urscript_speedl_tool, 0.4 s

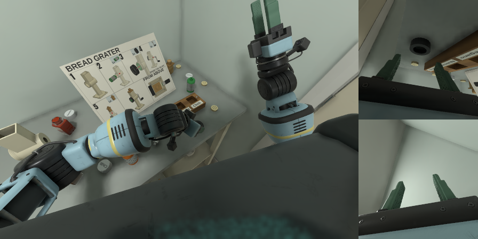R 194 87 413, -39 -78 49, 13 48 87, 62. L 59 455 321, 42 77 48, -75 0 66, 74. Base. Camera 534, 0 80 60, 100 0 0

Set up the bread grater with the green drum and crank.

speedl(in_tool([-0.080, 0.212, -0.003, -0.70, 0.00, 1.17]), a=5) # right
rq_move(111) # right
speedl(in_tool([0.001, 0.001, 0.002, 0.00, 0.00, 0.00]), a=5) # left
rq_move(83) # left
set_base([0.000, 0.000, 0.000])
